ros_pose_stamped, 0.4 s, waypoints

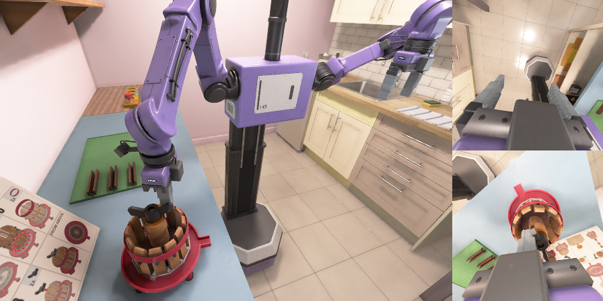R 430 -479 1085, -1 -1 -100, 91 -40 0, 0. L 387 261 1267, 0 0 -100, 0 -100 0, 94. Base. Camera 803 -466 1468, -78 29 -56, 34 94 2
right_pose: {position: {x: 0.4297, y: -0.4794, z: 1.0854}, orientation: {x: 0.838, y: 0.546, z: -0.007, w: 0.004}}
right_gripper: {position: 0.0000}
left_pose: {position: {x: 0.3873, y: 0.2608, z: 1.2671}, orientation: {x: 1.000, y: 0.001, z: 0.001, w: 0.000}}
left_gripper: {position: 0.0940}
base: {forward: 0.0000, left: 0.0000, turn_left: 0.000}

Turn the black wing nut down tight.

right_pose: {position: {x: 0.4701, y: -0.5435, z: 1.0828}, orientation: {x: 0.738, y: 0.675, z: -0.004, w: 0.003}}
left_pose: {position: {x: 0.3883, y: 0.2597, z: 1.2670}, orientation: {x: 1.000, y: 0.001, z: 0.001, w: 0.000}}
